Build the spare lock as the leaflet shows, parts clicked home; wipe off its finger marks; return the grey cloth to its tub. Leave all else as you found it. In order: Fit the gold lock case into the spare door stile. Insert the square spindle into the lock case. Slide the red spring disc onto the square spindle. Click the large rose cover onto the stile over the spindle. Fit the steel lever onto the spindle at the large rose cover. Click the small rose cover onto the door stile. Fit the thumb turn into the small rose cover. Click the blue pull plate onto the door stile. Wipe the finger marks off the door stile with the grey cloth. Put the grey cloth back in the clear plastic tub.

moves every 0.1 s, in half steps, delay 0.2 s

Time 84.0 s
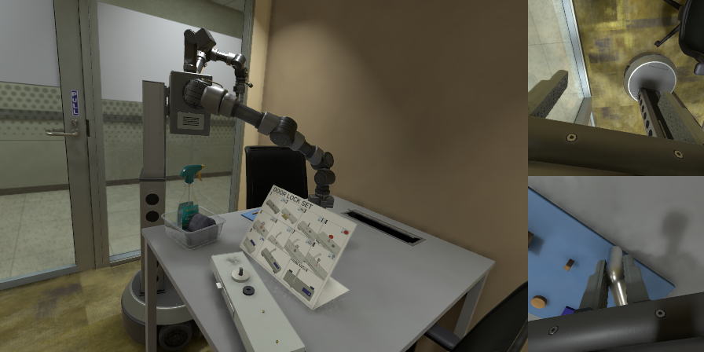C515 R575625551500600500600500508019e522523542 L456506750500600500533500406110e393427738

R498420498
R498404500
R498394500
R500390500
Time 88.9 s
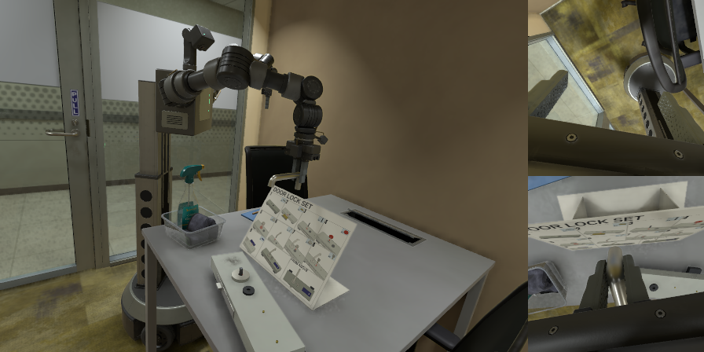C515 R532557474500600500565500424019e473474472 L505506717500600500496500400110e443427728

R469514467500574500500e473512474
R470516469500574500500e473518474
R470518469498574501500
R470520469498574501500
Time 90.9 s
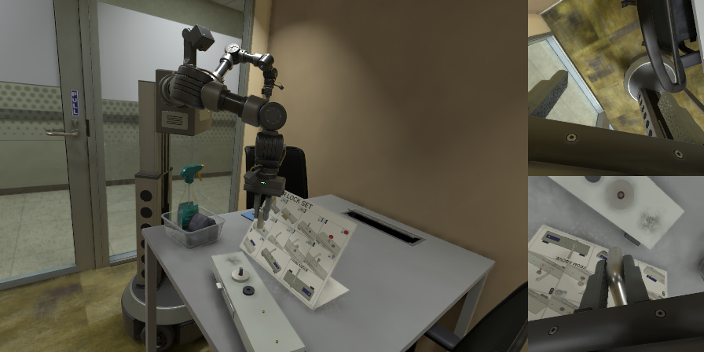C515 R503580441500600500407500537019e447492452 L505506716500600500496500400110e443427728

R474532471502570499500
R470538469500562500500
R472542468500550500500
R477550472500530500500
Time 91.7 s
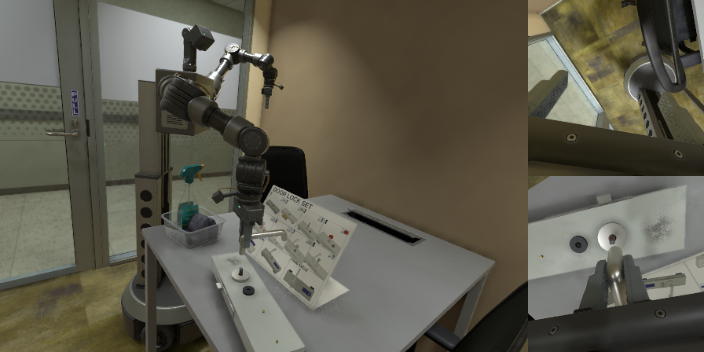C515 R493597429499600500459500591019e443501450 L505506716500600500496500400110e443427728

R498504501
hold
hold
R504508500501502497500
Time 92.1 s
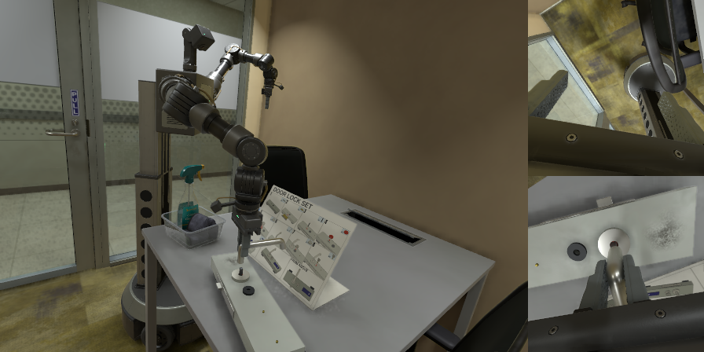C515 R493602429499600500459500591019e444503451 L505506716500600500496500400110e443427728

R508518498501502495500
R508524498502500496500
R504522500
R501520502
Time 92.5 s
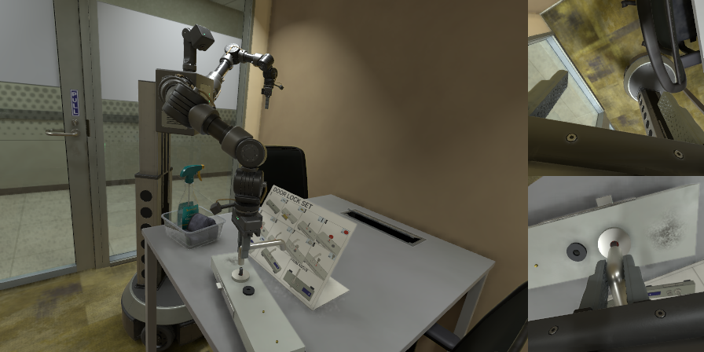C515 R493604429501600500460500592019e444504451 L505506716500600500496500400110e443427728

R501520502
R500518500
R499518498
R500510500
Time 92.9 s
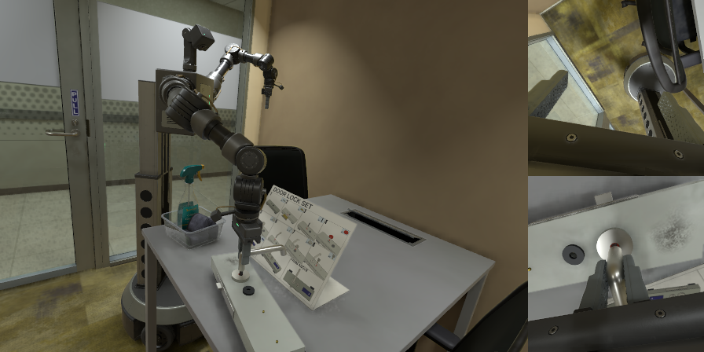C515 R494609429502600501460500591019e446507452 L505506716500600500496500400110e443427728

hold
hold
hold
R500504500
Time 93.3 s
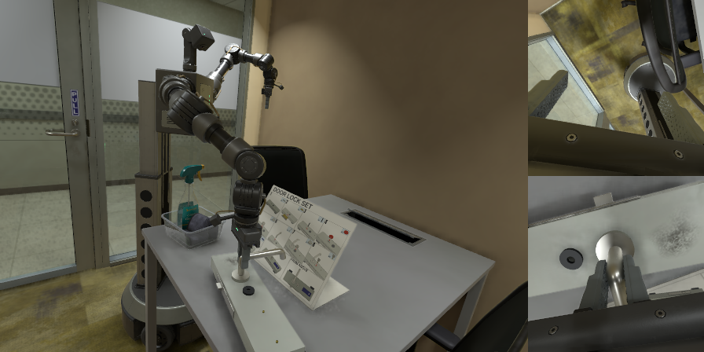C515 R494611428502600501460500591019e446508453 L505506716500600500496500400110e443427728

R500512500
R501516502
R500522500
R500528500
R500532500
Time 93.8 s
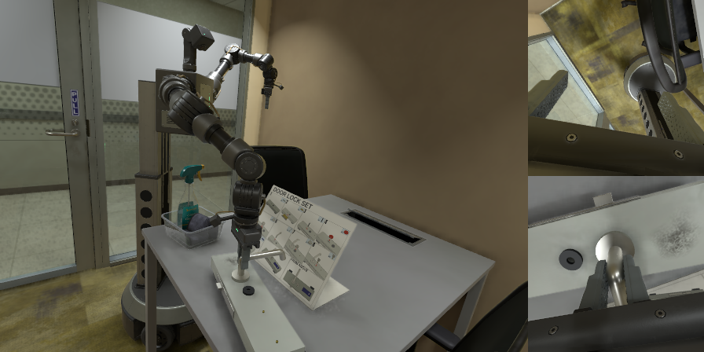C515 R494612428502600501460500592019e447509453 L505506717500600500496500400110e443427728

hold
hold
hold
hold
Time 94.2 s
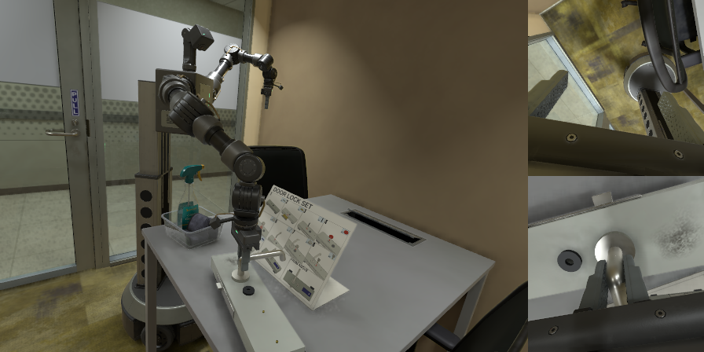C515 R494613429503600501460500592019e448510453 L504506717500600500496500400110e443427729

R497512499
R497504499
R497500499
R497496499
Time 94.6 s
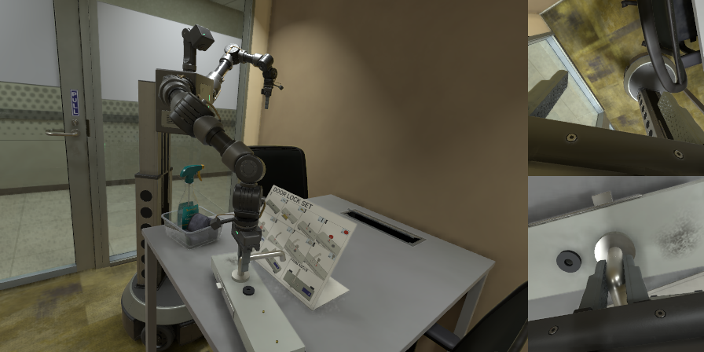C515 R494614429502600501460500592019e448511454 L505506717500600500496500400110e443427728

R497494499
hold
hold
R497494499500500500514
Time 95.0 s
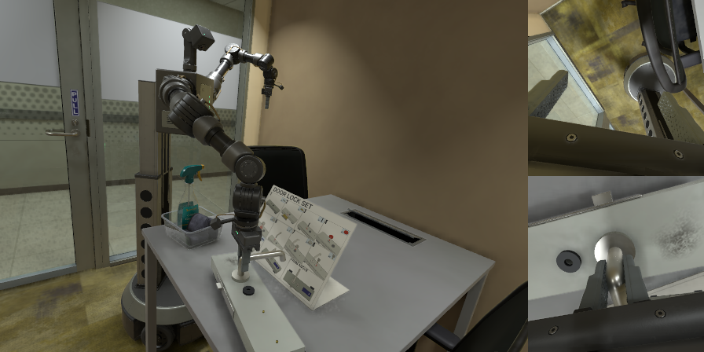C515 R494614429502600501460500592019e447510453 L505506716500600500496500400110e443427728

hold
hold
R498496501
hold
hold
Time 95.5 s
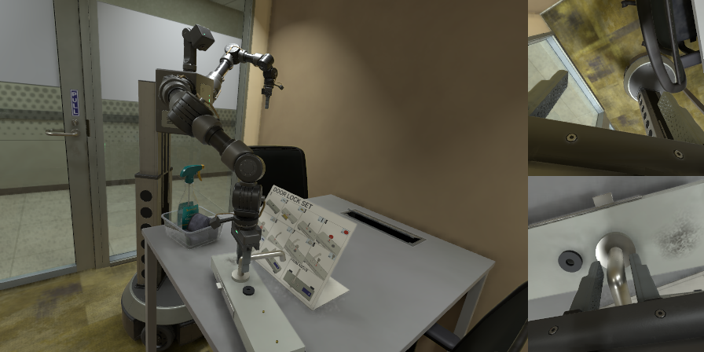C515 R494613428502600501460500592033e447510453 L505506716500600500496500400110e443427728

R500494500
R500480500
R500456504
R502432511
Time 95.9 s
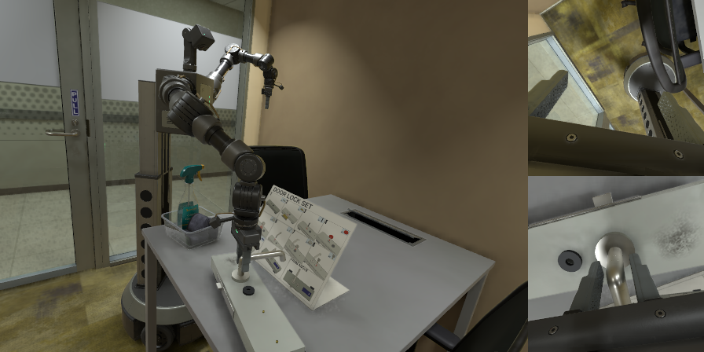C515 R494612428502600501460500592033e446509453 L505506716500600500496500400110e443427728

R503424533500498500517
R507428563500494500500
R512440588498488501500e479468492
R515448600497480499500e494470494
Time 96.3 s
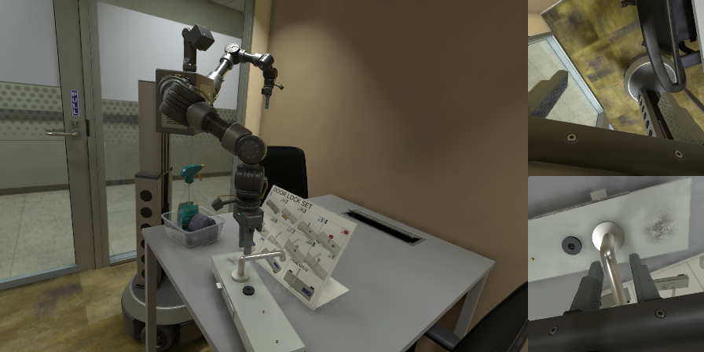C515 R494599433502600501459500591036e442503450 L505506716500600500496500400110e443427728

R515452605497472499500e500478500
R515454605499466498500e510484501
R514456603497462499500e520486507
R514456603497460499500e528482509
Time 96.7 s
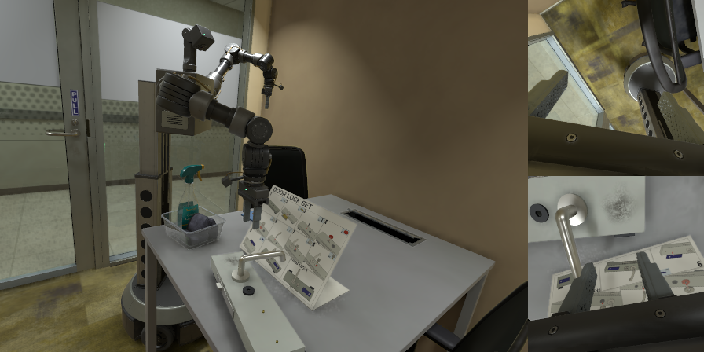C515 R497588453503600499445503584050e439497449 L505506717500600500496500400110e443427728

R514456603497460499500e540470516 Le499500498
R513456601497460499500e548454523
R514456603497460499500e558446531
R513460601496462500500e559450533
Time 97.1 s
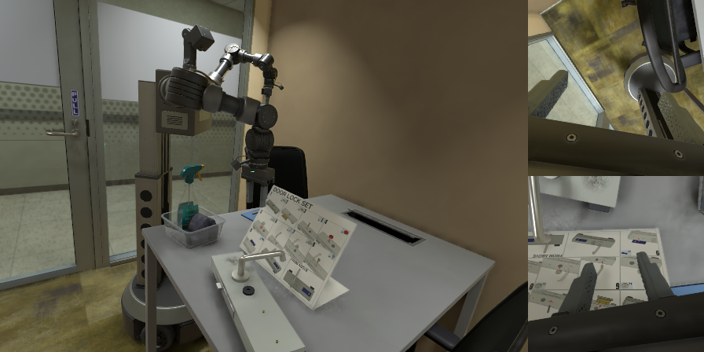C515 R500579474505600497424505565050e444493451 L505506716500600500496500400110e443427728

R512464600496462500500e563460540
R511466602496462500500e568454548
R510472608496462500500e574454559
R510478608496462500500e575466565
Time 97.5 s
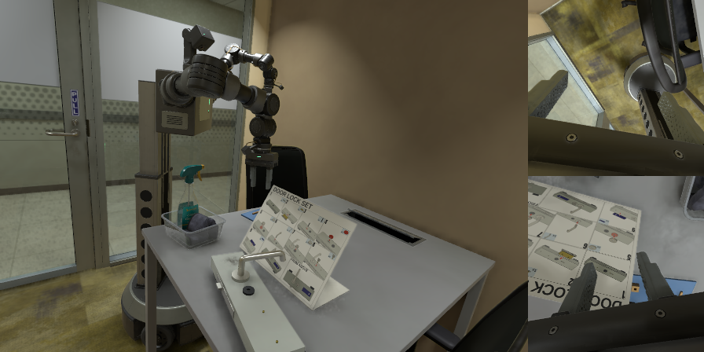C515 R503571495506600495409508541050e456483457 L505506717500600500496500400110e443427728

R514490607496460500500e577478571
R520506602497460502500e576488578
R529524592496460500500
R535538584496460500500
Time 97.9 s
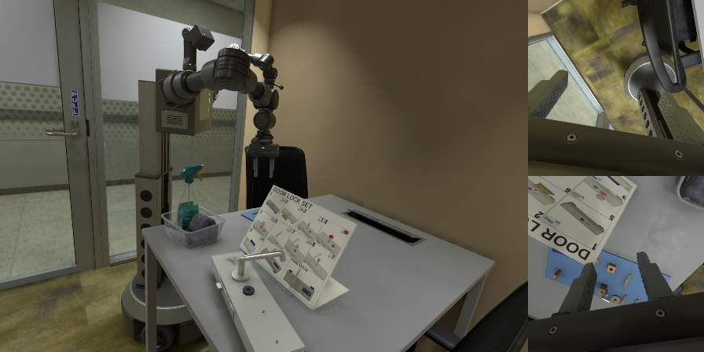C515 R505567517508599493401509514050e472475471 L505506717500600500496500400110e443427728

R538552577496462500500
R544562574494462501500
R546568575494460501500
R548570574496460500500
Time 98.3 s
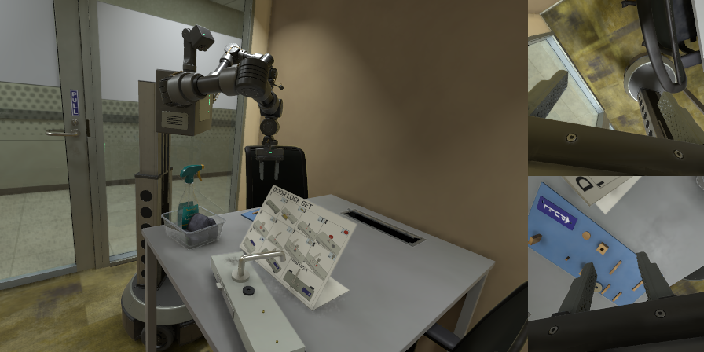C515 R513576534509599492401508486050e487478487 L505506716500600500496500400110e443427728

R547570572496462500500
R547570572493462500500
R547570572493460500500
R548570574493460500500
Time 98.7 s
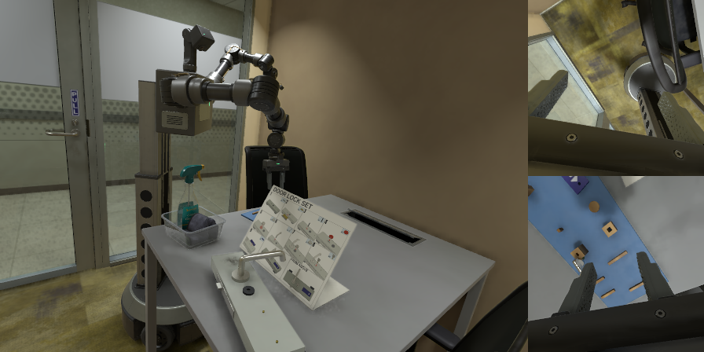C515 R522590550510599490409505459050e497489505 L505506717500600500496500400110e442427728

R548570574494464501500
R549570576496470500500
R548566569496476500500
R544560562497484499500
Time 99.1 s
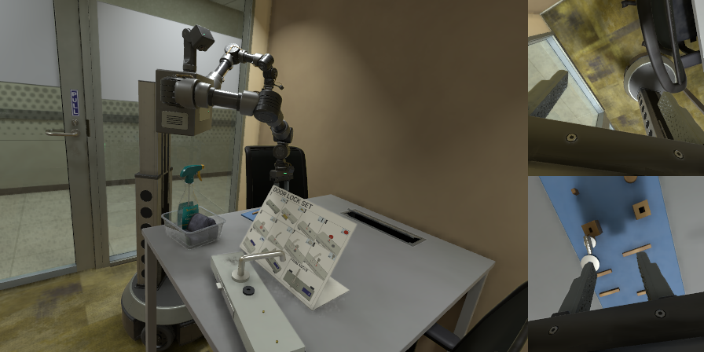C515 R532605565511599488423501436050e502500526 L505506717500600500496500400110e442427728

R534548550499492498500
R525534534e489544553
R516520519e491532528
hold
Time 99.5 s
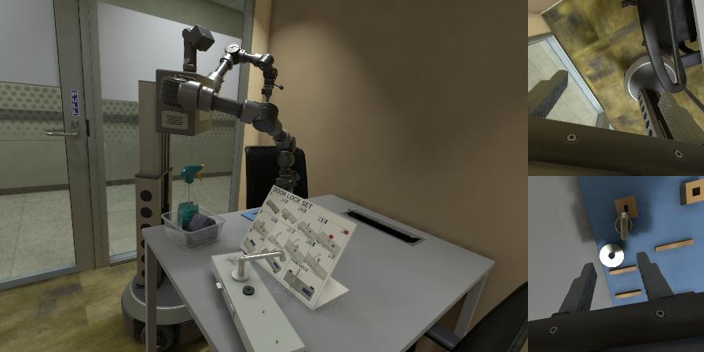C515 R540617578512598488430500428050e501511545 L505506717500600500496500400110e442427728

R502502499
hold
hold
hold
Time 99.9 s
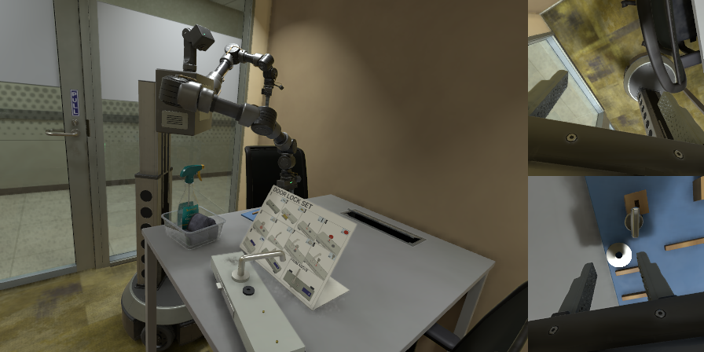C515 R541618579513598488430500428050e500515549 L505506716500600500496500400110e443427728

hold
hold
R499500498
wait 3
R499512498
R499526498500498500500
R498540501
R499546503e486546515
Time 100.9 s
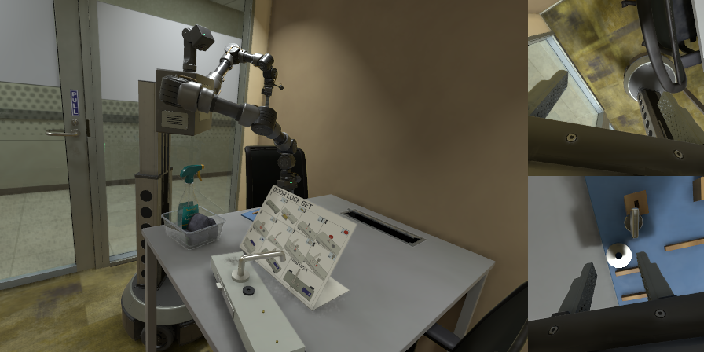C515 R541619579513598488430500429050e500516549 L505506717500600500496500400110e443427728

R498546501e485548514
R499540498
R500532500
R500524500
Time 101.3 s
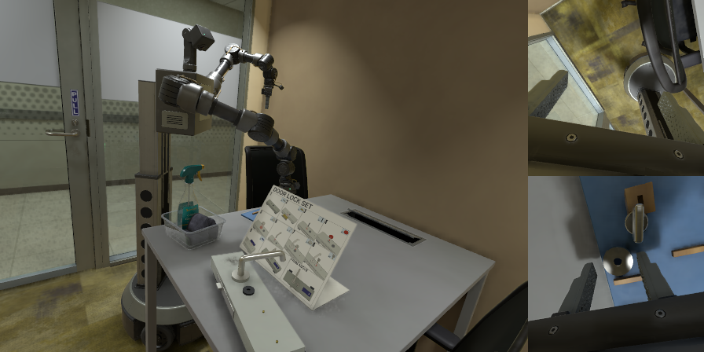C515 R541628579513598488431500428050e498524552 L505506717500600500496500400110e443427728

R500512500500500500500
R500504500
hold
hold
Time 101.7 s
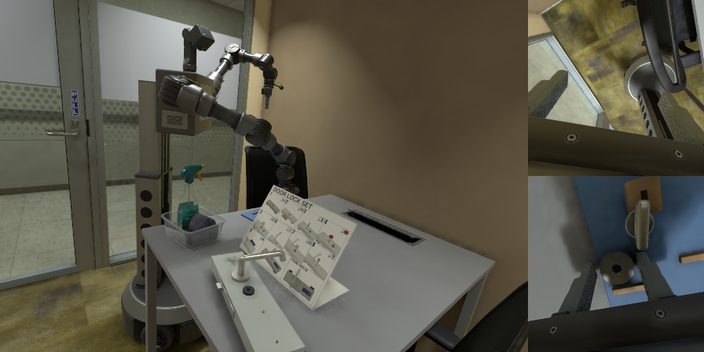C515 R541633579513598488431500428050e496528554 L505506717500600500496500400110e443427728

R499500498500500500460
R499500498500500500460
R500500500500500500460
hold
R500500500500500500490
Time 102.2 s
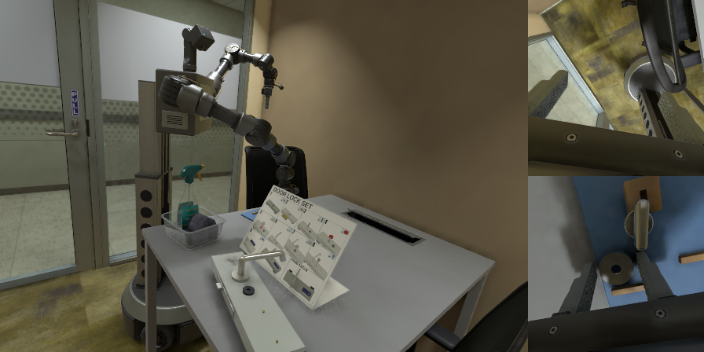C515 R541633579513598488431500428042e496528554 L505506717500600500496500400110e443427728

R500500500500500500490
R500492500500500500490
R500478500
R499460498
R499442498
